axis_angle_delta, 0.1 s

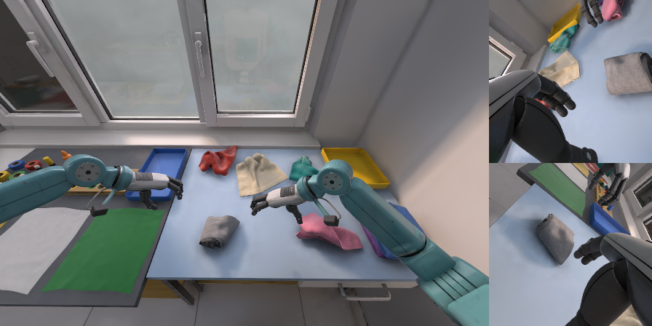R 462 -94 815, 0 3 -100, 24 97 3, 96, tips 15 -24 116, 21 114 119, 4 115 119. L 503 244 838, 5 -7 -100, -50 86 -8, 60, tips 15 -9 124, 21 -84 125, 4 -84 125. Base. Head 0 43. Camera 177 0 1303, 73 0 -68, 0 -100 0

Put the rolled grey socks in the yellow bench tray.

right position: -0.1 4.3 -0.1; rotation: 0.80 -0.01 -0.59 1.1; thumb: 0.0 0.7 0.4; index: 0.0 -0.1 0.0; middle: 0.0 -0.1 0.1
left position: 0.0 0.0 0.0; thumb: 0.0 0.0 0.0; index: 0.0 0.0 0.0; middle: 0.0 0.0 0.0
base: 0.0 0.0 0.0
